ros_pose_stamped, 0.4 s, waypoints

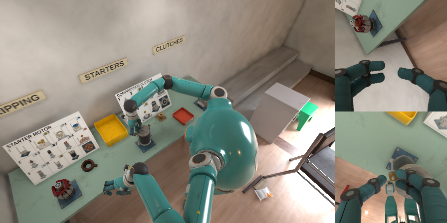R 497 54 196, 0 0 -100, -2 -100 0, 16, tips 0 -17 145, 12 16 146, -12 16 146. L 425 432 242, 54 27 -79, -76 -25 -60, 20, tips 0 19 130, 12 -18 131, -12 -18 131. Base. Camera 100 606 1087, 22 -65 -73, -95 -32 0
right_pose: {position: {x: 0.4973, y: 0.0537, z: 0.1965}, orientation: {x: -1.000, y: 0.009, z: 0.000, w: 0.002}}
right_gripper: {position: 0.0160}
right_thumb: {thumb_x: 0.0000, thumb_y: -0.0171, thumb_z: 0.1454}
right_index: {index_x: 0.0115, index_y: 0.0157, index_z: 0.1465}
right_middle: {middle_x: -0.0115, middle_y: 0.0164, middle_z: 0.1463}
left_pose: {position: {x: 0.4253, y: 0.4321, z: 0.2422}, orientation: {x: -0.776, y: 0.542, z: -0.153, w: 0.282}}
left_gripper: {position: 0.0202}
left_thumb: {thumb_x: 0.0000, thumb_y: 0.0194, thumb_z: 0.1297}
left_index: {index_x: 0.0115, index_y: -0.0179, index_z: 0.1309}
left_middle: {middle_x: -0.0115, middle_y: -0.0180, middle_z: 0.1308}
base: {forward: 0.0000, left: 0.0000, turn_left: 0.000}

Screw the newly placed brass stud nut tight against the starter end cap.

right_pose: {position: {x: 0.4975, y: 0.0533, z: 0.1930}, orientation: {x: -0.999, y: -0.043, z: 0.000, w: 0.002}}
right_gripper: {position: 0.0158}
right_thumb: {thumb_x: 0.0000, thumb_y: -0.0169, thumb_z: 0.1454}
right_index: {index_x: 0.0115, index_y: 0.0158, index_z: 0.1464}
right_middle: {middle_x: -0.0115, middle_y: 0.0161, middle_z: 0.1462}
left_pose: {position: {x: 0.4253, y: 0.4317, z: 0.2424}, orientation: {x: -0.776, y: 0.542, z: -0.153, w: 0.282}}
left_thumb: {thumb_x: 0.0000, thumb_y: 0.0193, thumb_z: 0.1297}
left_index: {index_x: 0.0115, index_y: -0.0185, index_z: 0.1308}
left_middle: {middle_x: -0.0115, middle_y: -0.0176, middle_z: 0.1306}
base: {forward: -0.0001, left: -0.0002, turn_left: 0.000}
